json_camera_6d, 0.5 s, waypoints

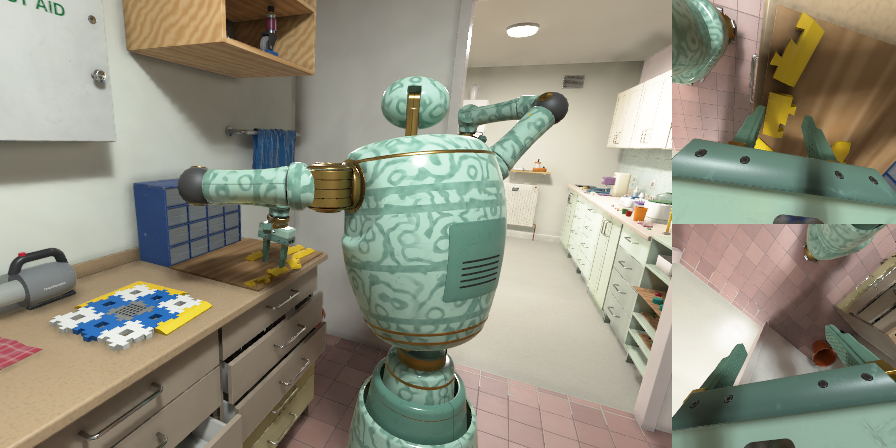R 476 -184 1331, -4 97 24, -86 9 -50, 110. L -200 119 1137, -15 95 27, -89 -25 38, 52. Base. Camera 445, 4 -97 -24
{"right": {"position": [0.476, -0.184, 1.331], "rotation": [0.509, 0.223, -0.832, -0.860, 0.088, -0.502], "gripper": 0.110}, "left": {"position": [-0.200, 0.119, 1.137], "rotation": [-0.427, 0.188, -0.885, -0.892, -0.250, 0.377], "gripper": 0.052}, "base": [0.000, 0.000, 0.000]}

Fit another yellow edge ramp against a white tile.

{"right": {"position": [0.476, -0.184, 1.331], "rotation": [0.509, 0.224, -0.831, -0.860, 0.088, -0.503], "gripper": 0.110}, "left": {"position": [-0.201, 0.149, 1.144], "rotation": [-0.422, 0.192, -0.886, -0.893, -0.256, 0.370], "gripper": 0.052}, "base": [0.000, 0.000, 0.000]}
